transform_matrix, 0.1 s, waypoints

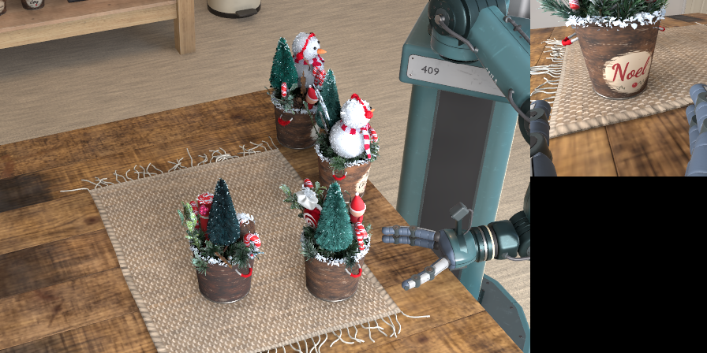R 447 -4 48, 49 -86 -12, -87 -50 0, 106, tips 0 -64 122, 10 62 123, -10 63 123. Camera 1567 178 1021, -76 -29 -59, -36 93 2
matrix: 0.060 -0.867 0.494 0.447 -0.102 -0.498 -0.861 -0.004 0.993 0.001 -0.118 0.048; gripper: 0.106; thumb: 0.000 -0.064 0.122; index: 0.010 0.062 0.123; middle: -0.010 0.063 0.123

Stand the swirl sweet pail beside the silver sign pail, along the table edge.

matrix: 0.057 -0.866 0.497 0.449 -0.101 -0.500 -0.860 -0.007 0.993 -0.001 -0.116 0.048; index: 0.010 0.063 0.123
